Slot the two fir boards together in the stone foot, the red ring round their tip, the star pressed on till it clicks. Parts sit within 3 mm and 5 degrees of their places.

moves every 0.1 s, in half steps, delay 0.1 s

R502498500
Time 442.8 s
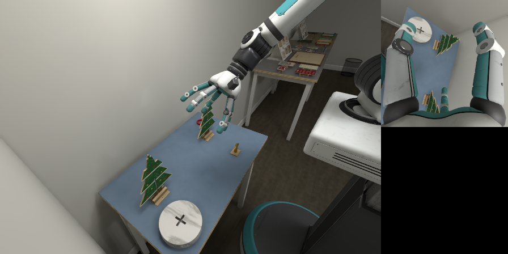C537 R509579372439573471457500590158t500410647i585472647m553573647r447573647l415472647e621465371

Ri502499499l498499499
Ri510497495l490497495
Ri519494489l481494489
Ri518494489l482494489
Ri516495489l484495489
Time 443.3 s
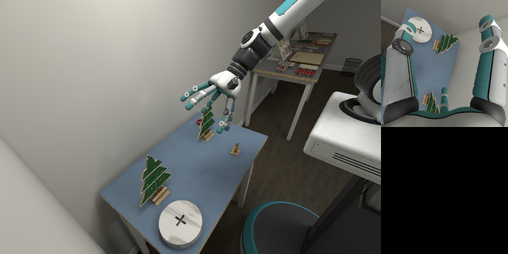C537 R509579372439573471457500590158t500410647i598468640m553573647r447573647l402468640e620465371

Ri512496491l488496491
hold
hold
R503498505498502500500
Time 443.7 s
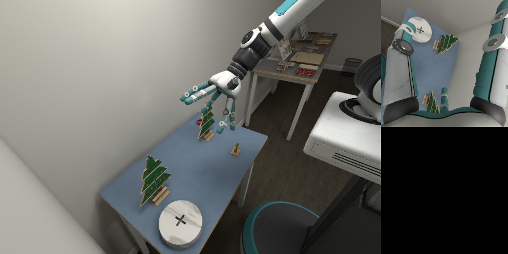C537 R509579372439573471457500590158t500410647i612463630m553573647r447573647l388463630e620465371

R501502516492508497500t500504500m498497500r502497500
R498506532487514494500t500507500m496494500r504494500
R496510546482520489500t500510500m494492500r506492500
R496514554478524486500t500510500m494492500r506492500
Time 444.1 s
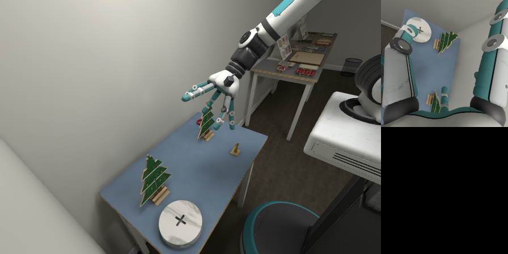C537 R508580377439573470463507593152t500416647i612463630m549568647r451568647l388463630e619465372

R498514555476524486500t500509500m494492500r506492500
R500516555476524486500t500506500m494492500r506492500
R503516553476526486500t500505500m494491500r506491500
R505518552476526486500t500505500m494491500r506491500
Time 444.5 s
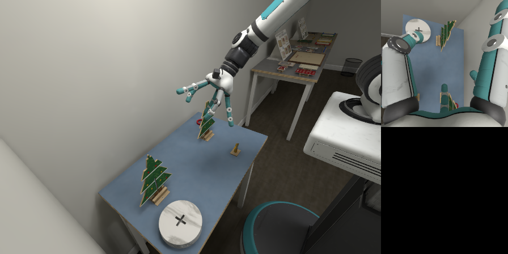C537 R507584388442575468482527595128t500427647i612463630m542558647r458558647l388464630e612467377

R507520550477524484500t500507500m494491500r506491500
R507520550479524484500t500508500m493491500r507491500
R510522548479524484500t500508500m493491500r507491500
R510522547477522484500t500508500m493491500r507491500
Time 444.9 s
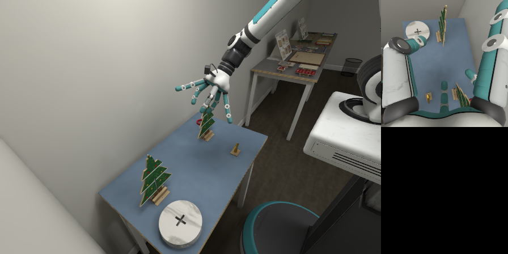C537 R508588399445576465504544590105t500435647i612463630m534547647r466547647l388464630e607470383

R510522547477522484500t500508500m493491500r507491500
R512522545477524482500t500508500m493491500r507491500
R515520543477524482500t500508500m493490500r507490500
R515520543479522484500t500509500m493490500r507490500
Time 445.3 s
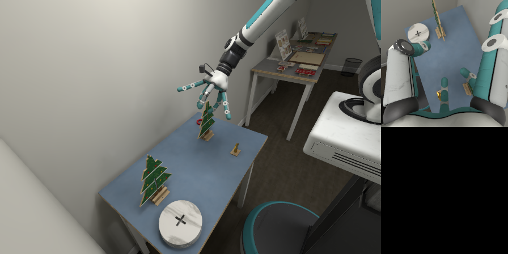C537 R510594409449576461525557578080t500445647i612463630m526536647r474536647l388463630e602474390

R515522543479522484500t500510500m493490500r507490500
R515522543477524482500t500511500
R515520541477524482500t500511499m496495499r504495499
R515520541479522482500t500511499m497496499r503496499
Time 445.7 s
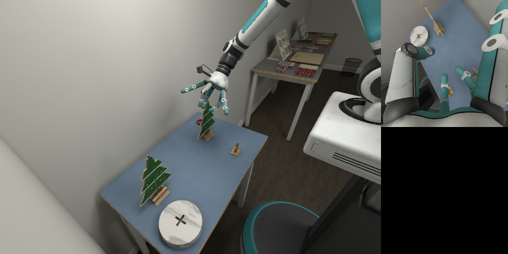C537 R513599418451576456546565561054t500458647i612463630m519526647r481526647l388464630e598478398

R515520541479522482500t500511500
R515518541479524482500t500503499m498497499r502497499l499500499
R517518542479524482500t500512495i499501501m492489495r508489495l501501501
R517518542479524482500t500502500i501500499m500500501r500500501l499500499
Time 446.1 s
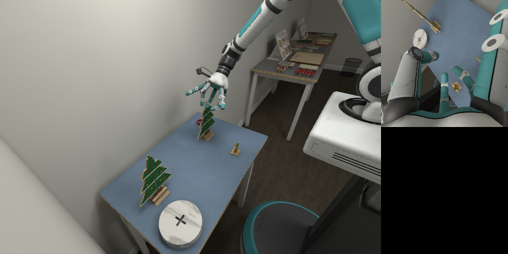C537 R515603427454575452563565541041t500468646i612464630m516522646r484522646l388464630e595483405

R516518544477524482500t500501502
R516516544479522480500t500499501i502499498m501501501r499501501
R516516544479522480500t500500501i503499497m502502501r498502501l497499497
R516514544479524480500
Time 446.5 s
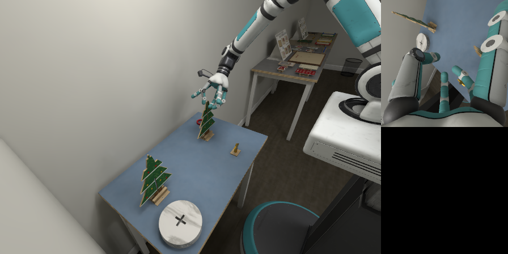C537 R518607436456573448578560519036t500472646i611464631m515520646r485520646l390464632e594489413

R516514544479524482500
R516512544481524482500l497499497
R516512544481524480500
R518512546481524480500m500501500r500501500
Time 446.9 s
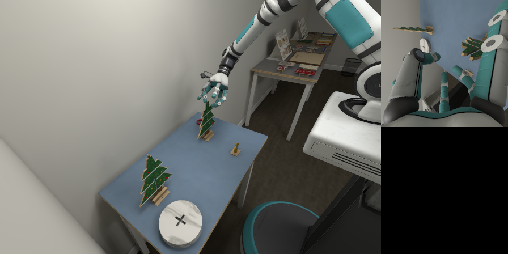C537 R521610445457571445587549495039t500472647i611464631m516522647r484522647l389464631e593495420

R518512548481524480500
R518510548481524480500
R518508546481524480500
R520508548481526480500
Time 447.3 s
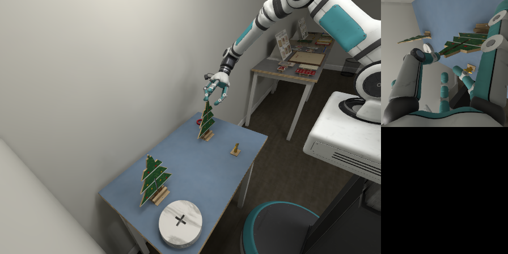C537 R525613456457569442590533473040t500472647i611464631m516523647r484523647l389464631e594501427

R520508548481526480500
R520508548481526480500
R520506546483524481500
R518508544485524481500
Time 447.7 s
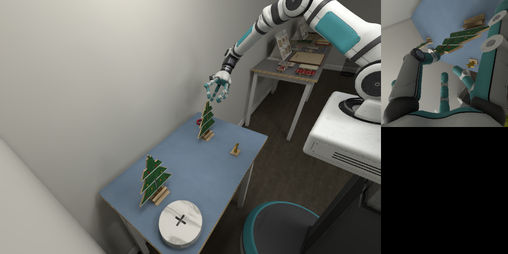C537 R529615466456567441587514452040t500472647i611464631m516523647r484523647l389464631e596508433

R512510533487520483500
R504510521490516488500
R501506508495508493500
hold
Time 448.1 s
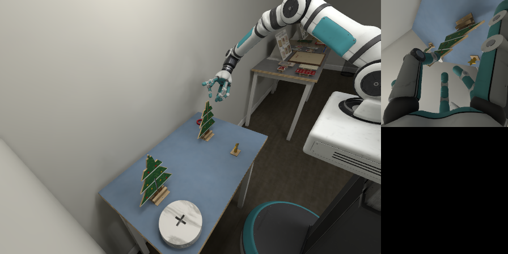C537 R530617473456567440580500441040t500472647i611464631m516523647r484523647l389464631e597514437

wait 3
R502498498
hold
hold
R491512482500502502500t500502500i502499498m499498500r501498500l499499498
R479528468t500505500m497495500r503495500
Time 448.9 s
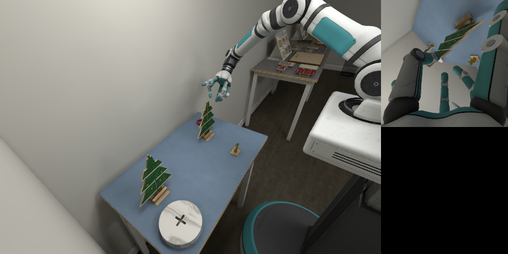C537 R530617473456567440580500440040t500472647i611464631m516523647r484523647l389464631e597514438

R477536461t500505500
R477534467t500505500m496495500r504495500l497499497
R483526472t500505500m496495500r504495500
R487520479t500505500m496495500r504495500
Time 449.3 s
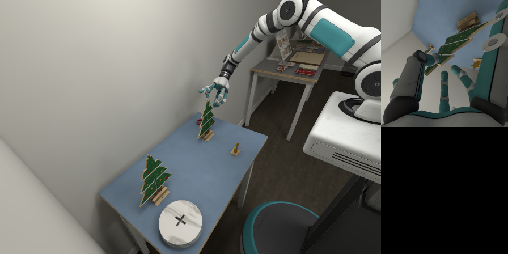C537 R526624466455567441580500440029t500477647i613463629m513518647r487518647l391464633e593516436

R491514484t500505500m496495499r504495499
R492510486t500505500m496495499r504495499
R497504491t500505500m497495500r503495500
R501502496t500505500m497496500r503496500
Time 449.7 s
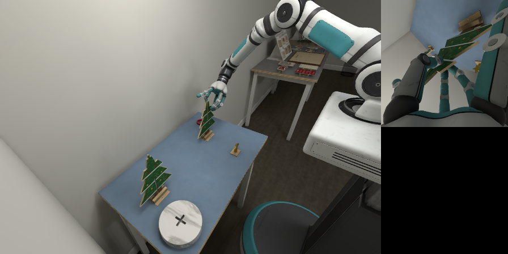C537 R523628462455567441580500440015t500484647i613463629m509512647r491512647l390464632e591517436

Rt500505500m497495500r503495500
Rt500505499m496495499r504495499
Rt500504500m495494502r505494502
Rt500507496m495494496r505494496
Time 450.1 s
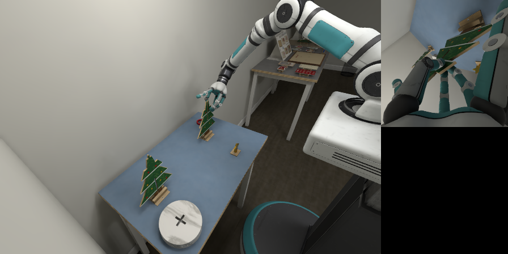C537 R523628462455567441580500440006t500489647i613463629m507508648r493508648l390464632e591517436

Rt500519487i497501503m488484485r512484485l499500500
Rt500530475i494502505m482477473r518476473l503501502
Rt500531473i492503507m481476474r519475473l506502505
Rt500529475m482476476r518475475l506502505
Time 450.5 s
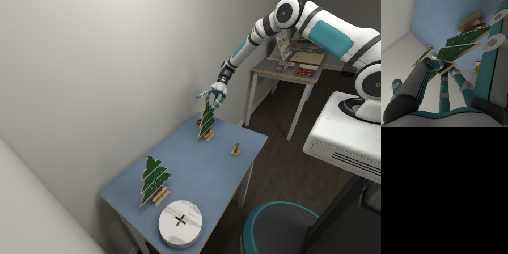C537 R523628462455567441580500440002t500492646i610464632m506507648r494507648l391464633e591517436

Rt500528476i494502505l506502505
R502494500i494502505r518475475l506502504
R502484500i494502504l506502504
R502472500i497501502l505502503
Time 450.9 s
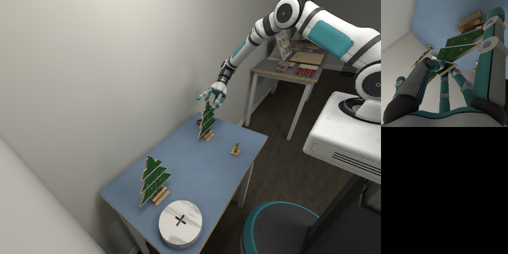C537 R523628462455567441580500440002t500492645i603467638m506508647r495508647l398467639e591517436

R502458498i498500501l505502503
R502450498i497501502m483476477l505502503
R502464498
Rt500527478l504501502
